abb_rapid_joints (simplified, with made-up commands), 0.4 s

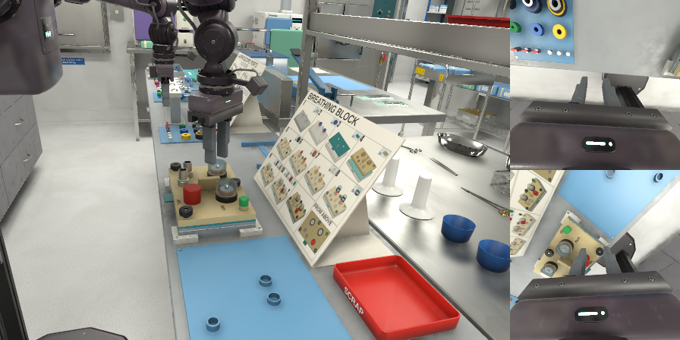R joints 114 44 -118 117 -72 10 26, 425 -178 1056, 1 0 -100, -71 -71 -1, 30. L joints 121 85 -128 118 -82 -1 -58, 367 387 1022, 0 0 -100, 0 -100 0, 27. Torso joints 834. Base. Camera 297 -837 1321, 27 87 -40, 96 -28 6
T_ROB_R: MoveAbsJ [114.2,43.7,-118.1,116.9,-72.1,9.8,25.7], v10, fine, tool0;
T_ROB_R: g_MoveTo 30.4;
T_ROB_L: MoveAbsJ [120.5,84.6,-128.0,117.7,-81.7,-1.3,-57.8], v10, fine, tool0;
T_ROB_L: g_MoveTo 26.8;
Set_torso [834.2];
Set_base [0.0,0.0,0.0];

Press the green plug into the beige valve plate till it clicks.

T_ROB_R: MoveAbsJ [116.8,44.6,-120.2,118.9,-71.6,11.1,26.2], v30, fine, tool0;
T_ROB_L: MoveAbsJ [120.4,84.5,-128.1,117.6,-81.5,-1.4,-57.8], v10, fine, tool0;
Set_torso [835.1];
Set_base [0.0,-0.1,0.0];
